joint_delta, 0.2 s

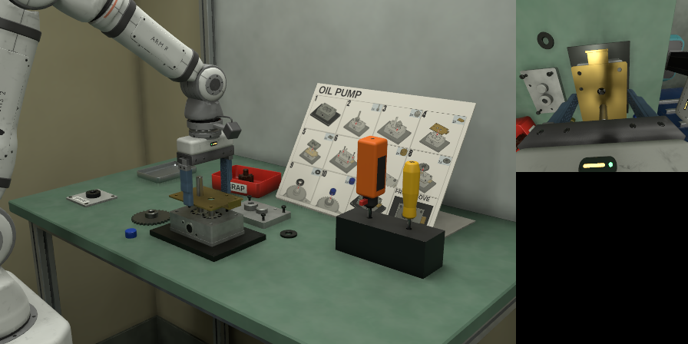R joints 1 14 113 0 53 84, 511 -11 98, 0 0 -100, -100 -8 0, 90. Torso joints 448. Camera -182 -963 491, 63 72 -29, 75 -66 -2

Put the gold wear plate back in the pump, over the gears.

R500511513500474500490
